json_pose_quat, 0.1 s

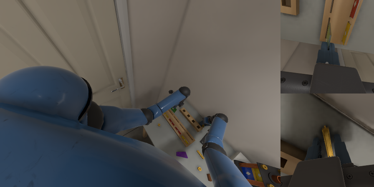R 604 -339 15, 12 3 -99, 20 -98 0, 29. L 558 -37 144, 0 0 -100, -87 50 0, 2. Base. Camera 92 36 891, 48 28 -83, 51 -86 0
{"right": {"position": [0.604, -0.339, 0.015], "rotation": [0.007, -0.993, -0.102, -0.060], "gripper": 0.029}, "left": {"position": [0.558, -0.037, 0.144], "rotation": [0.001, 0.500, -0.866, 0.000], "gripper": 0.002}, "base": [0.000, 0.000, 0.000]}

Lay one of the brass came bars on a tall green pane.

{"right": {"position": [0.604, -0.339, 0.016], "gripper": 0.000}, "left": {"position": [0.558, -0.037, 0.145], "gripper": 0.000}}
